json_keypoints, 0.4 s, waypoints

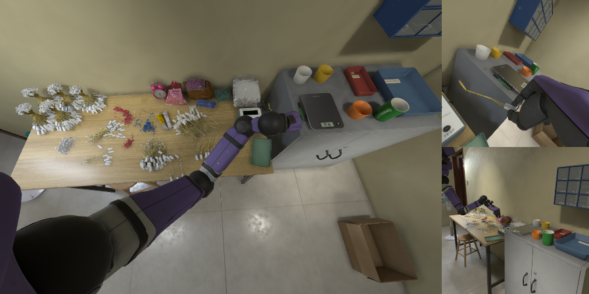R 503 359 251, 14 21 -97, 94 27 20, 0, tips 16 39 122, 16 60 122, 7 33 75, -8 29 68, -17 31 60. Base. Camera 204 56 813, 3 36 -93, 100 -8 0
{"arm": {"points": [485.9, 333.2, 366.5, 493.8, 356.3, 248.6, 512.6, 361.7, 252.6], "thumb": [15.7, 39.0, 122.2], "index": [16.0, 60.0, 121.8], "middle": [6.8, 33.0, 75.5], "ring": [-7.7, 29.4, 67.7], "little": [-17.0, 30.9, 60.4]}, "base": [0.0, 0.0, 0.000]}

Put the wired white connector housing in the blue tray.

{"arm": {"points": [515.2, 389.9, 411.1, 528.6, 416.4, 294.4, 546.6, 423.3, 299.7], "thumb": [16.7, 49.0, 118.2], "index": [17.0, 52.5, 119.9], "middle": [6.9, 33.0, 73.0], "ring": [-8.3, 29.4, 66.0], "little": [-16.0, 30.9, 59.9]}}
